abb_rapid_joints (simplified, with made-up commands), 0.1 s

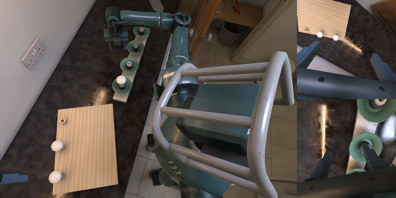R joints 100 109 -95 107 -93 96 88, 266 -565 174, 0 -3 -100, -100 1 0, 64. L joints 152 5 -134 51 -24 110 -148, 447 102 546, 0 0 -100, 0 100 0, 110. Torso joints 493. Base. Camera 227 49 903, -11 -38 -92, -99 12 7
T_ROB_R: MoveAbsJ [100.3,109.0,-94.7,107.0,-93.4,96.0,88.2], v10, fine, tool0;
T_ROB_R: g_MoveTo 63.7;
T_ROB_L: MoveAbsJ [152.0,5.0,-134.4,51.2,-24.4,109.6,-147.9], v10, fine, tool0;
T_ROB_L: g_MoveTo 110.0;
Set_torso [493.2];
Set_base [0.0,0.0,0.0];

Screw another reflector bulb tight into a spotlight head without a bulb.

T_ROB_R: MoveAbsJ [98.4,102.4,-95.5,111.0,-91.6,93.3,81.2], v400, fine, tool0;
T_ROB_L: MoveAbsJ [152.0,5.0,-134.5,51.1,-24.4,109.7,-147.9], v10, fine, tool0;
Set_base [-0.2,0.1,0.0];
